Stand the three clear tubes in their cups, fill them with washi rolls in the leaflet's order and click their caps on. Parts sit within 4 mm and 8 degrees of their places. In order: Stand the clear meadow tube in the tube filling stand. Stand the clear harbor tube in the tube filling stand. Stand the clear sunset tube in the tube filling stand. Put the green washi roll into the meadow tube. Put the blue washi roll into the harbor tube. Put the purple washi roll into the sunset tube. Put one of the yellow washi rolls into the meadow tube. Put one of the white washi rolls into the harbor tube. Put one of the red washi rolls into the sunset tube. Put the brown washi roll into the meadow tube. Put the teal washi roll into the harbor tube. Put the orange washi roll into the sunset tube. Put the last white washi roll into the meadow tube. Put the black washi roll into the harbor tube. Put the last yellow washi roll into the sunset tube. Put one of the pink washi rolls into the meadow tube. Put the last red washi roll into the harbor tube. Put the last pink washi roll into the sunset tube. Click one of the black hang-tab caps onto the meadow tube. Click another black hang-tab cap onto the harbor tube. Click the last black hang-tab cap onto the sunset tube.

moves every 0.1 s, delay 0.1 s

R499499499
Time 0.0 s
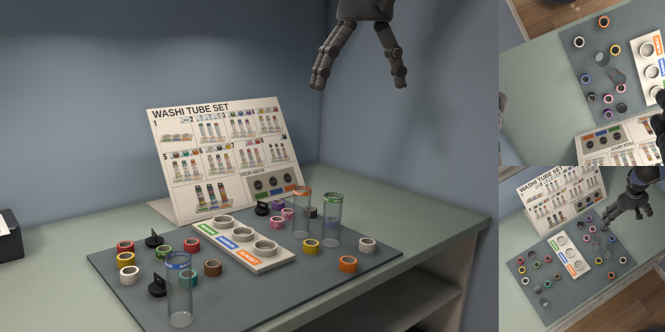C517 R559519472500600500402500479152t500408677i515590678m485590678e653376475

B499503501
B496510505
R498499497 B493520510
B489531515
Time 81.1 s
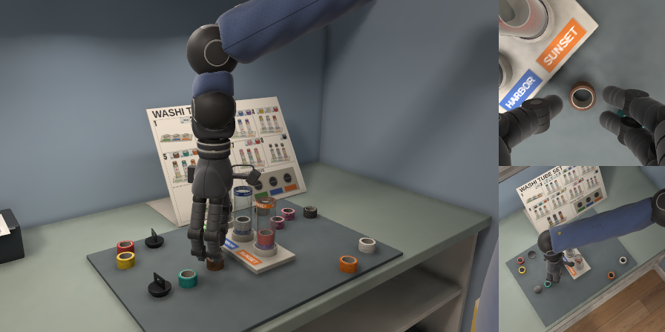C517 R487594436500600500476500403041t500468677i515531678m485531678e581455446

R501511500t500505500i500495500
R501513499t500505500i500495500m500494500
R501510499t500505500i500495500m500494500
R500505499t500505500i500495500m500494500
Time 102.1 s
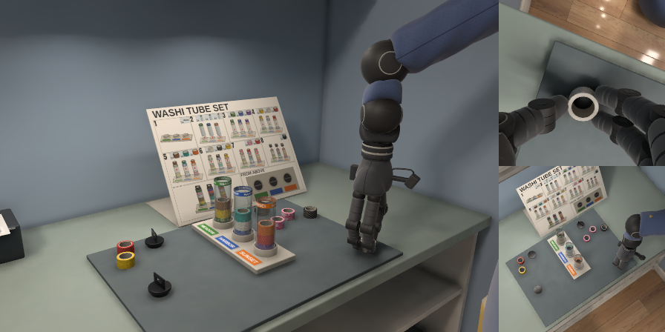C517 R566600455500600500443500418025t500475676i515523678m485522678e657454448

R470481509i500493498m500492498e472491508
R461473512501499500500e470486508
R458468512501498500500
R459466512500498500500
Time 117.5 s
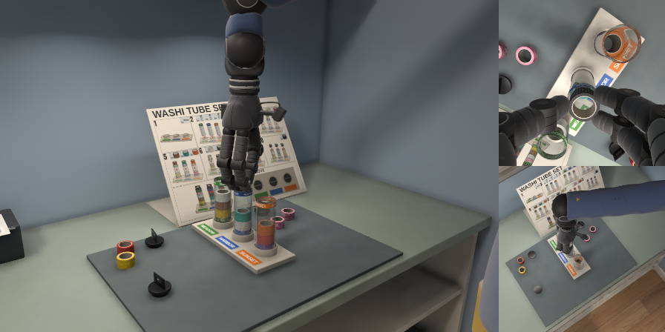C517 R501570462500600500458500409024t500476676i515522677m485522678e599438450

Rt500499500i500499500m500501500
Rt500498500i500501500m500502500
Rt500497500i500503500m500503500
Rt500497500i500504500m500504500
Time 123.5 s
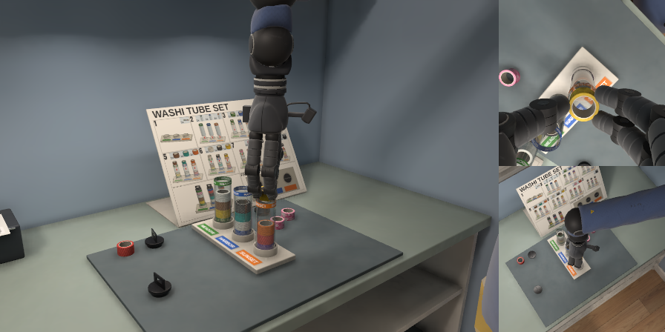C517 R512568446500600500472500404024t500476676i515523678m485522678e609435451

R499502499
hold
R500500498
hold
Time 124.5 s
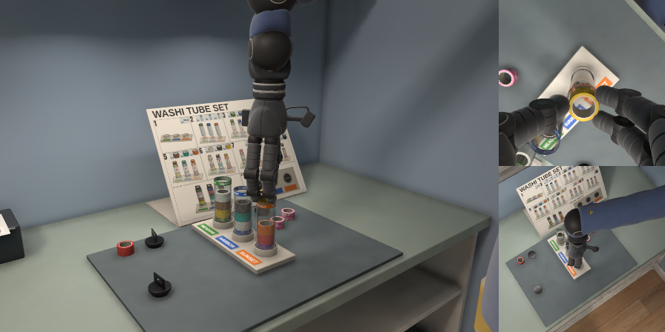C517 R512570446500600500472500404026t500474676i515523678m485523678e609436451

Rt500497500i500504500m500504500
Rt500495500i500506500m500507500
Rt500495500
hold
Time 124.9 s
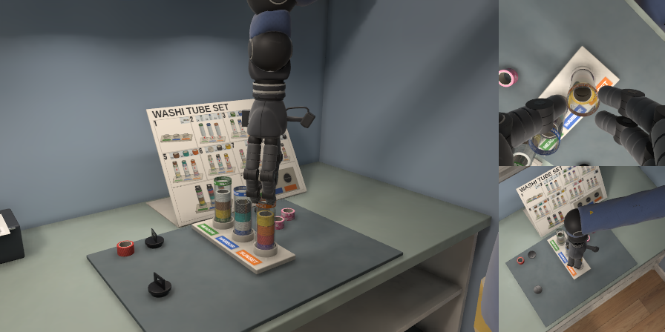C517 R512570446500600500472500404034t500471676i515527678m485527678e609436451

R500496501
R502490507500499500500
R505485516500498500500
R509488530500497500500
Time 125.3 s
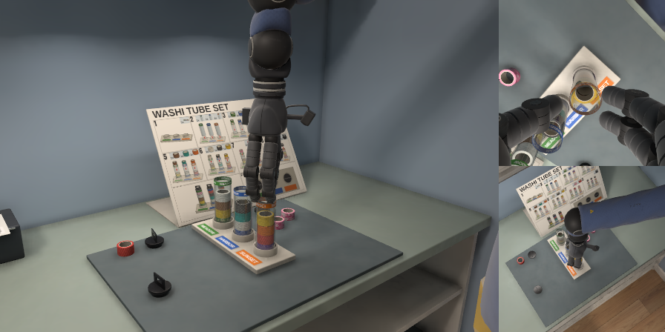C517 R512567448500600500473500404040t500468676i515530678m485531678e610434451

R511498540500495500500
R512513543500495500500e503508501
R511526540500495500500e496513501
R509534536501494500500e495521502
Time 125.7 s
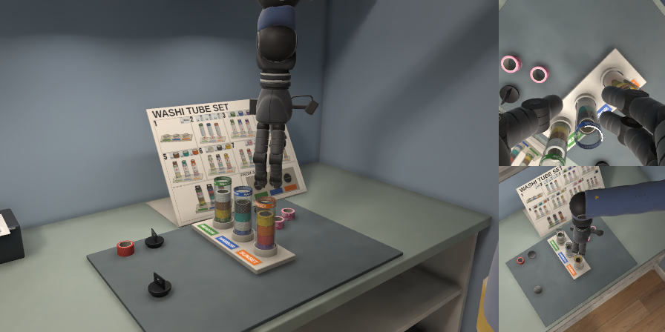C517 R517570466500600499479499402040t500468676i515530678m485531678e612436451

R508538531501494500500e494526502
R507540525502494500500e490527501
R506539519502495500500e490525501
R504529513501495501500
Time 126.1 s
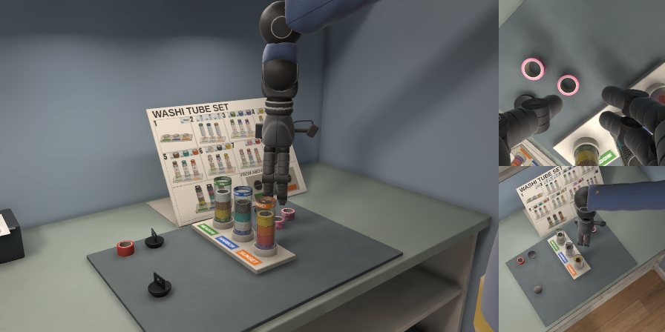C517 R520587479501600499488499401040t500468676i515530678m485531678e608446451

R503520507501496500500
R500509501
hold
hold
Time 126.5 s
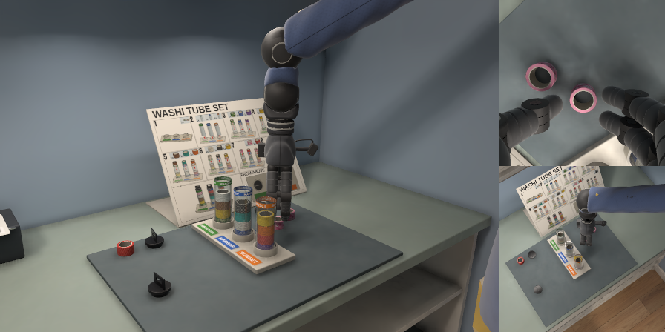C517 R521594482501600499492499400040t500468676i515530678m485531678e607449451

hold
R499505499t500505500i500496500m500495500
R499511499500500501500
R500513499t500505500i500496500m500495500
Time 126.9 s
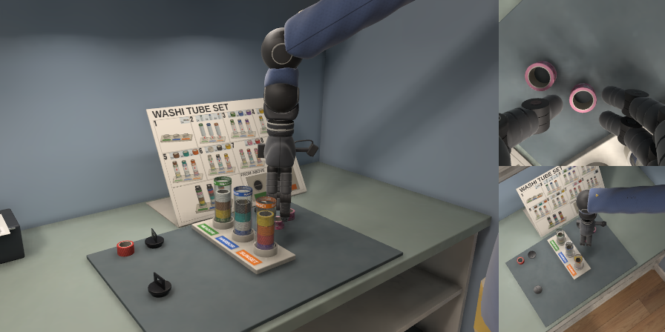C517 R521595482500600500492500400039t500469676i515530678m485530678e607450451

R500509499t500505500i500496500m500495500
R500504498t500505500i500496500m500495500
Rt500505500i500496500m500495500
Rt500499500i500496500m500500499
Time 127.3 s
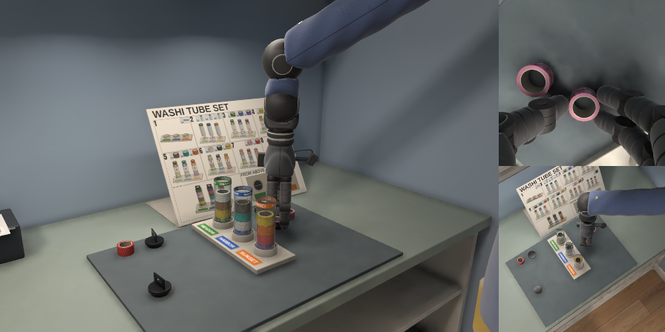C517 R521600482500600500493500400026t500475677i515524678m485524678e607453451

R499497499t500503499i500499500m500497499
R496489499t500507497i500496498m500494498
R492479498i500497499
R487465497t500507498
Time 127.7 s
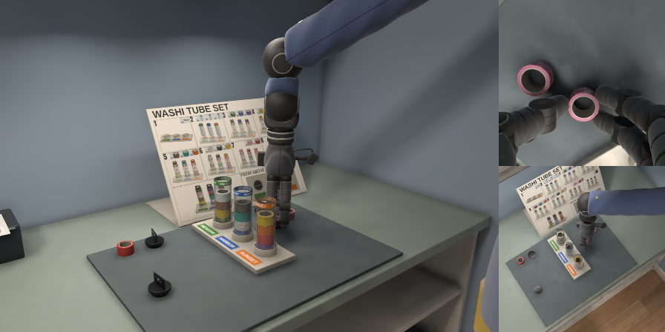C517 R520597482500600500492500400025t500476676i515523678m485523678e606451451

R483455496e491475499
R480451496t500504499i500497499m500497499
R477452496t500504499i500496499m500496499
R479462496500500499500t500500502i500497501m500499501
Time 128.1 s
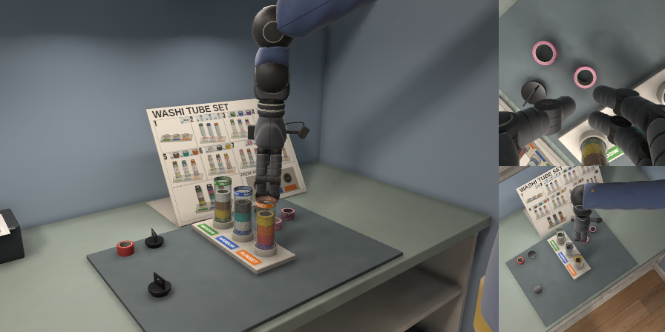C517 R513581481499600500492500400014t500482674i515520677m485518677e605442451

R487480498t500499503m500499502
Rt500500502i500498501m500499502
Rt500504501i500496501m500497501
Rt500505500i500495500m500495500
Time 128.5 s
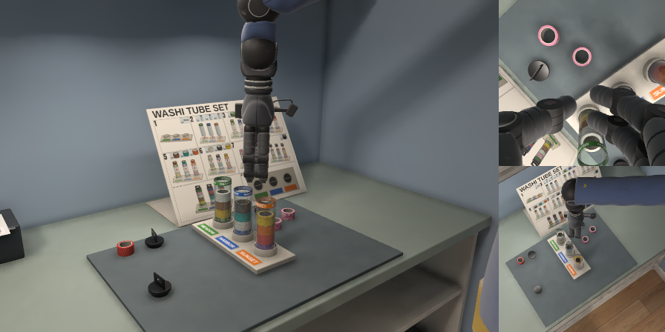C517 R508572480500600500492500400012t500483677i515517678m485516678e601437450

Rt500505500i500495500m500494500
Rt500499500i500500499m500501500
R503499498500501500500t500488500i500510500m500511500
R509502498500504500500t500480500i500518500m500519500
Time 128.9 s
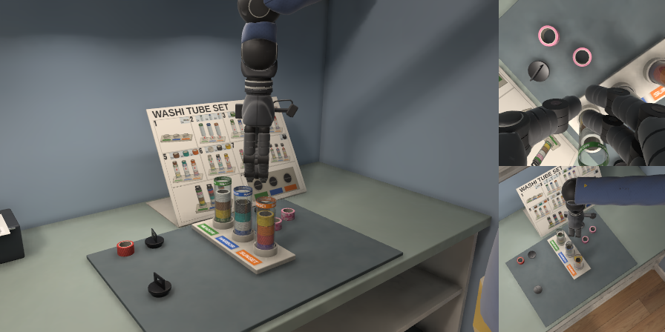C517 R508572480500600500492500400002t500488677i515513678m485512678e601437450

R514510498500507500500m500516500
R516519498500510500500
R515526499500512500500i500504500
R512528499500514500500
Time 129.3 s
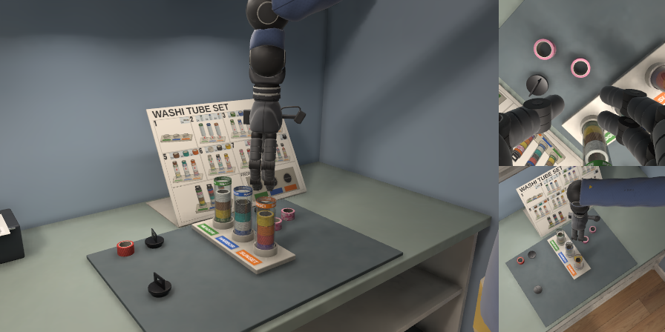C517 R514578480500600500480500402039t500468677i515530678m485530678e607443451

R509529498500514500500
R507528498501514500500e501524501
R506524498501513500500e500520500
R505517498500511500500
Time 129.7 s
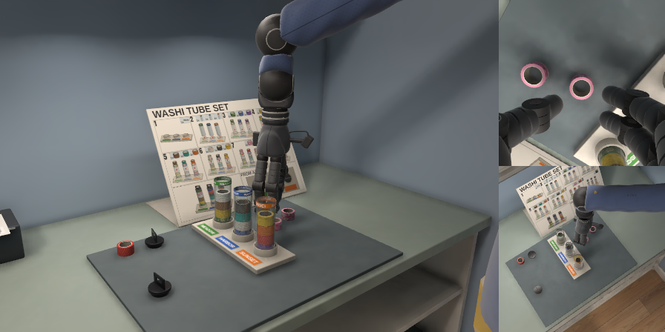C517 R518591481500600500460500408041t500468677i515531678m485531678e608452451

R502508499500507500500
R501502499
hold
hold
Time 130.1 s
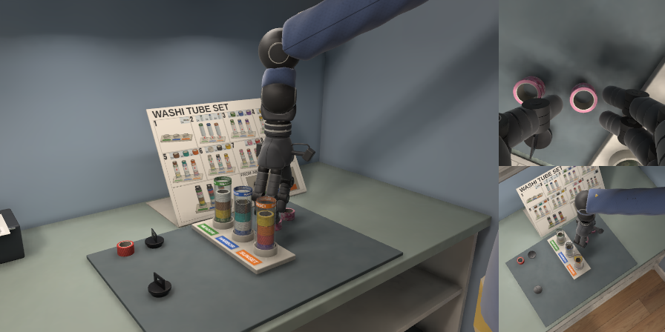C517 R519595481500600500453500412041t500468677i515531678m485531678e609454451

R499505498t500502500i500498500m500498500
R499512499t500505500i500495500m500494500
R499513499t500505500
R499509499t500505500i500495500m500494500
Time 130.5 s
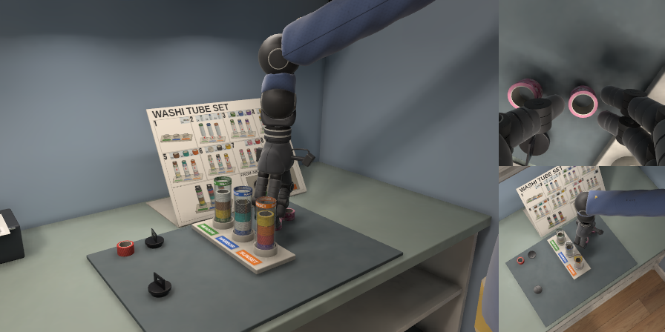C517 R519599481500600500453500412033t500472677i515527678m485526678e608457451

R500504498t500505500i500495500m500494500
Rt500505500i500495500m500494500
Rt500501500i500499500m500499500
Rt500504498i500498499m500497498
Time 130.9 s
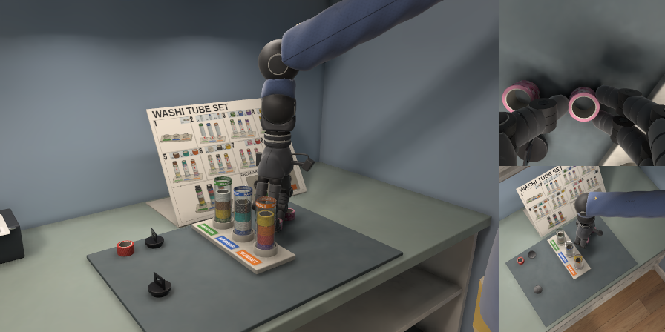C517 R519600480500600500453500412026t500475677i515524678m485523679e608458451

Rt500508497i500495498m500494498
R499497499t500511496i500493497m500492497
R499489499i500493498
R498478499i500493498
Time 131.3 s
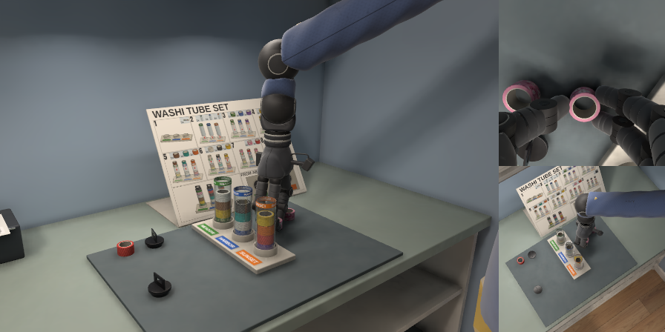C517 R519600481500600500453500412023t500477676i515523678m485522678e607458451

R494464498e499482501
R488453498i500492498
R482450498
R478451497e487475499
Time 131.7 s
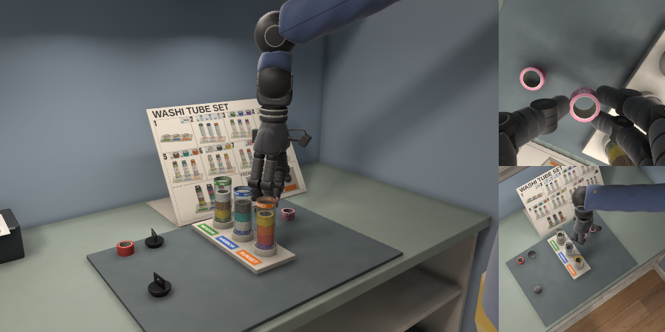C517 R514581480500600500453500412023t500477676i515523678m485521677e608447451

R471455496e477476497
R464461496e470482496
R458475496e462494495
R456488496e458502494
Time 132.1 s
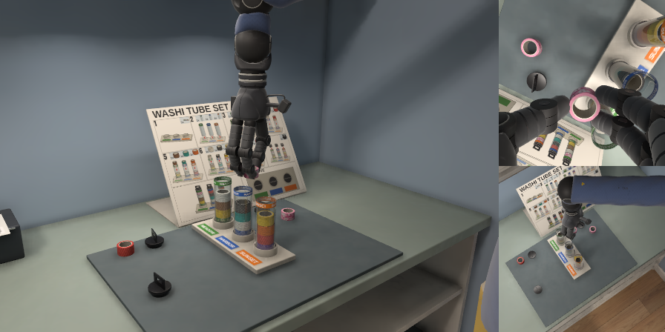C517 R500566479500600500453500412023t500477676i515523678m485521678e597439449

R464502496e463507494
R476506497
R489505498
hold
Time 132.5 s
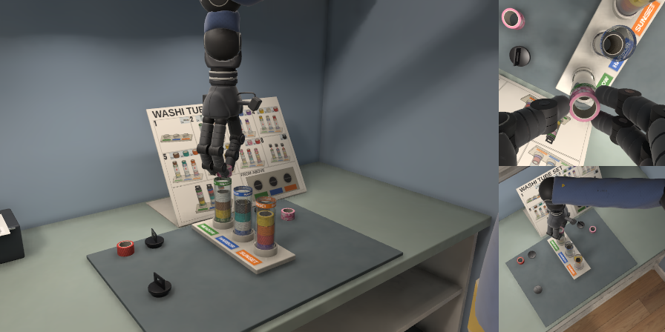C517 R489568478501600500453500412023t500477676i515523678m485521678e585441447

hold
R500498498
hold
R499500499
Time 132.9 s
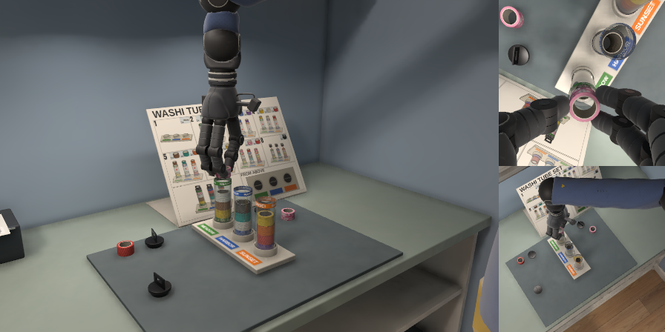C517 R489567477500600500453500412023t500477676i515523678m485521678e585441447

R499502500
R499504499500501501500
R500504499
R501501499501500500500
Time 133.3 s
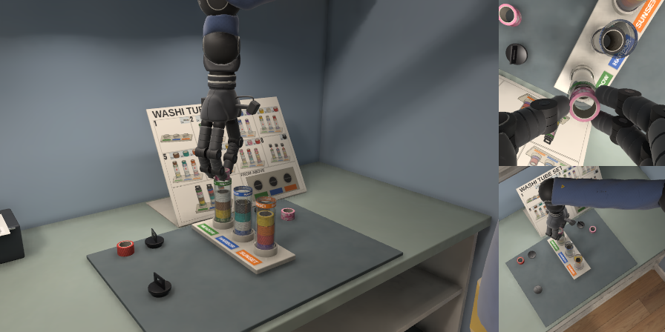C517 R489569478500600500452500412023t500477676i515523678m485521678e585442447

hold
R499498498
hold
Rt500507498i500494498m500495499
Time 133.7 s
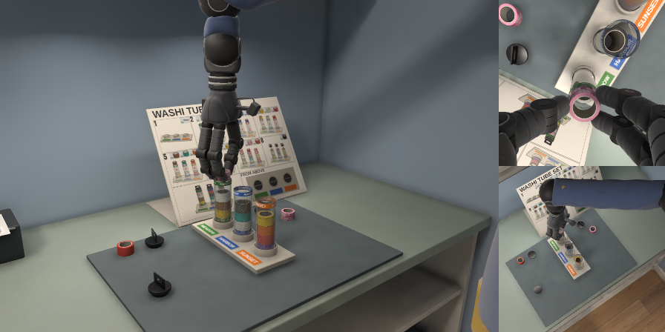C517 R489570478500600501452500412023t500477676i515523678m485521678e585442447

R500499498t500502500i500498500m500498500
Rt500499500i500501500m500501500
Rt500498500i500502500m500502500
R499499499t500497500i500503500m500503500
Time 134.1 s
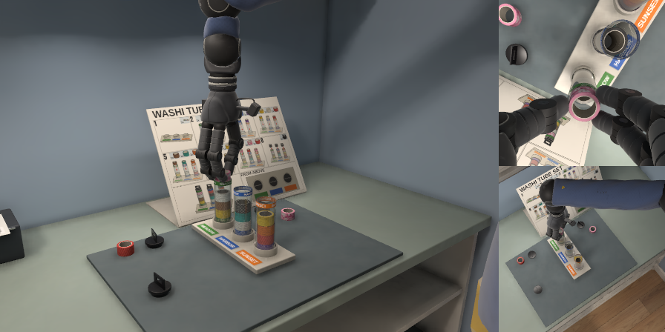C517 R489570478500600501452500412027t500475677i515525678m485523678e586442447

Rt500496500i500504500m500504500
Rt500494500i500506500m500507500
Ri500504500
hold
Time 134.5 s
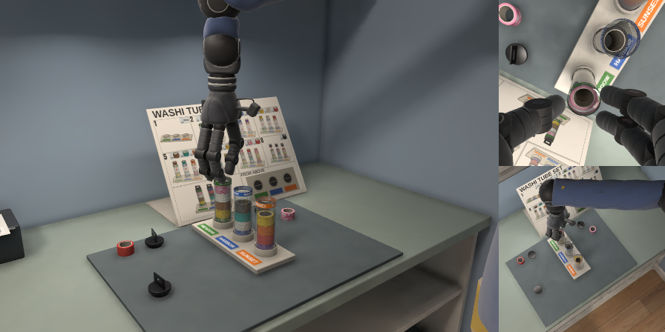C517 R489570478500600501452500412039t500469677i515530678m485529678e585442447

R497496497
R490491493
R480488488
R467490481
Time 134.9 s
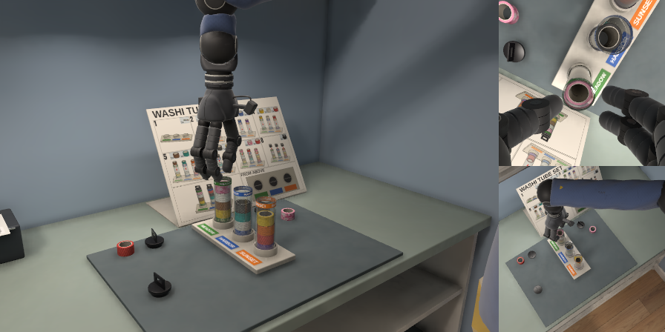C517 R486568476500600501452500412040t500468677i515531678m485531678e584442447

R458498477
R455509475e455511486
R456518475
R458523476500500500500
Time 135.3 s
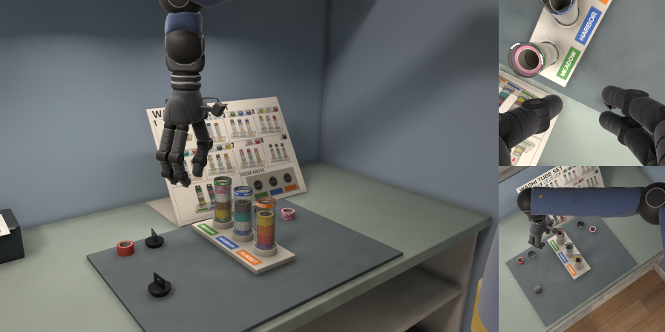C517 R466571465500600500452500412040t500468677i515531678m485531678e565445440

R460527477
R462529479
R463532479
R466532480
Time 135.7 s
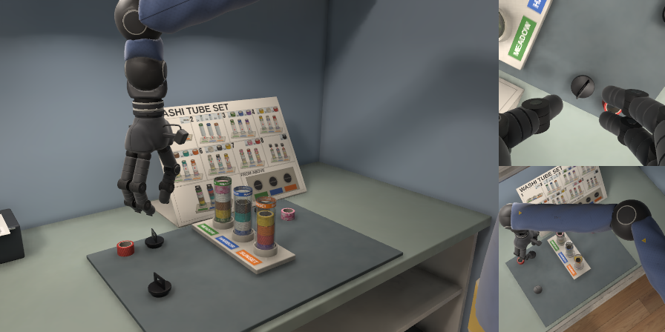C517 R450584456500600500452500412040t500468677i515531678m485531678e548456431

R470530482
R478523487
R487514492
R495505496
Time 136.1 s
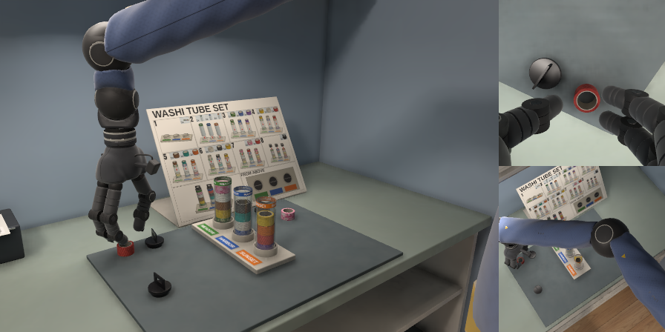C517 R441594450501600500452500412040t500468677i515531678m485531678e538464424

R499500498
hold
hold
hold
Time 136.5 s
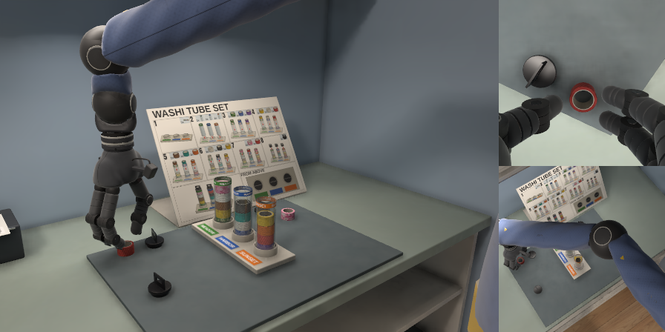C517 R440595450500600500452500412040t500468677i515531678m485531678e537465423

hold
R500499499
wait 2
R501506499t500503500i500497500m500497500
R501513499t500505500i500495500m500495500
R500514498t500505500i500495500m500495500e491511492
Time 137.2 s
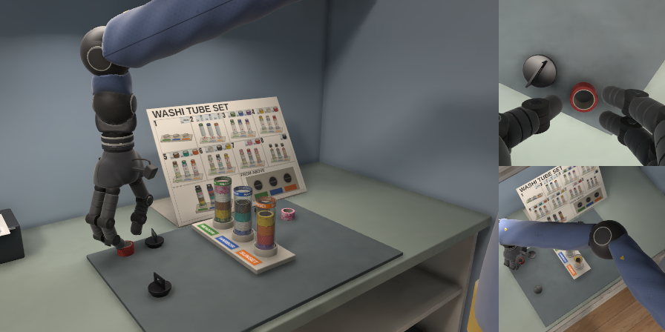C517 R440596450500600500452500412039t500468677i515530678m485530678e537466422

R499509498t500505500i500495500m500495500
R500503499t500505500i500495500m500495500
Rt500505500i500495500m500495500
Rt500501500i500499500m500499500
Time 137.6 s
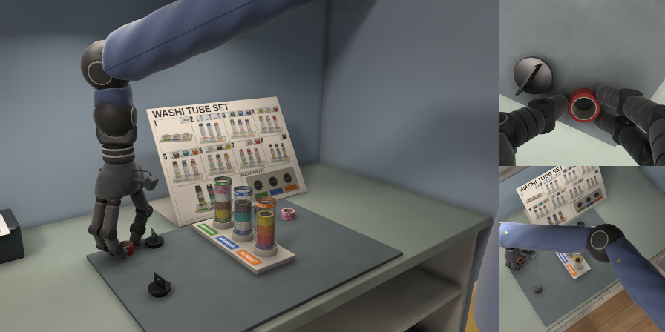C517 R440601450500600500452500412027t500475677i515524678m485524678e536469421

Rt500504499i500497499m500497499
Rt500508497i500494498m500494498
R501498499t500510496i500492497m500493497
R504490499
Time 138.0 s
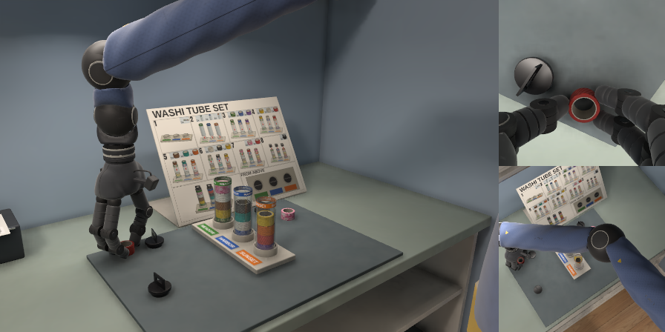C517 R440601450500600500452500412025t500476677i515523678m485523678e536469421

R509479500t500510497i500492498m500492498
R517468502i500492498
R524460502500501500500
R530457503
